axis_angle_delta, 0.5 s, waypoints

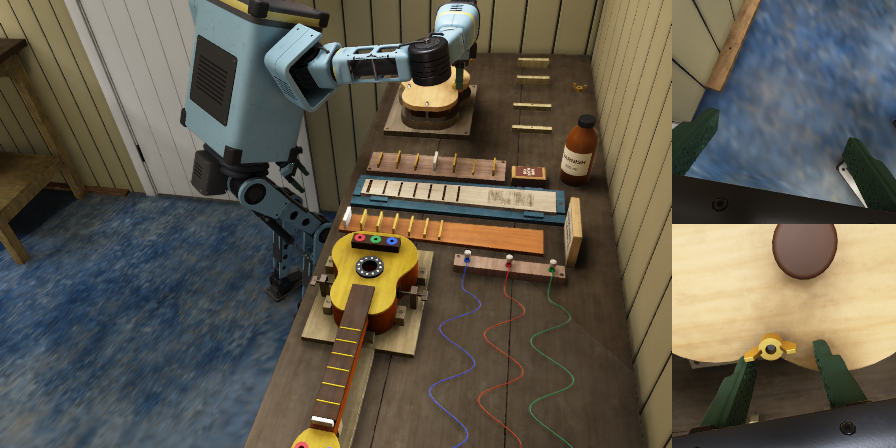R 482 -398 996, 0 0 -100, 74 68 0, 51. L 260 272 361, 38 -36 -85, -70 -72 -1, 110. Base. Camera -680 -1447 1825, 40 63 -66, 79 -60 -10

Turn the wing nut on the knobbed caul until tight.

right position: -1.7 4.4 0.0; rotation: 0.00 0.03 1.00 10.5; gripper: 5.1
left position: 0.0 0.1 0.1
base: -0.1 0.0 0.0
